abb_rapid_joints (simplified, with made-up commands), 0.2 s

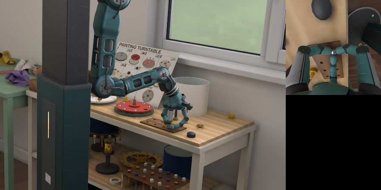R joints 6 -12 115 -14 -65 -159, 367 -52 807, 0 0 -100, -90 43 0, 13, tips 0 -14 137, 13 8 138, -13 7 137. Torso joints 719. Base. Camera -869 -1530 1449, 57 78 -25, 82 -57 6
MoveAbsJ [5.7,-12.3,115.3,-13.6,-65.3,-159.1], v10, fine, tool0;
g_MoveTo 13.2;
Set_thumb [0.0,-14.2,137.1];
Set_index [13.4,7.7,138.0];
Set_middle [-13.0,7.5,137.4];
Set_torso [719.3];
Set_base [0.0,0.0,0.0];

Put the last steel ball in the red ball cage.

MoveAbsJ [5.8,-12.4,115.2,-13.5,-65.2,-159.1], v10, fine, tool0;
g_MoveTo 0.0;
Set_thumb [0.0,-3.2,127.1];
Set_index [-3.6,-2.2,122.0];
Set_middle [3.0,-1.5,122.4];
